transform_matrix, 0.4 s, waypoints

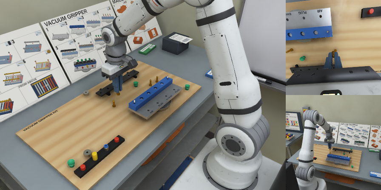R 542 -13 109, 0 0 -100, 0 100 0, 6. Base. Camera -35 549 680, 50 -62 -60, -78 -63 1
matrix: -1.000 -0.002 0.003 0.542 -0.002 1.000 -0.001 -0.013 -0.003 -0.001 -1.000 0.109; gripper: 0.006
base: 0.000 0.000 0.000

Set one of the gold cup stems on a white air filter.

matrix: -1.000 -0.001 0.005 0.476 -0.001 1.000 -0.003 -0.067 -0.005 -0.003 -1.000 0.106; gripper: 0.000
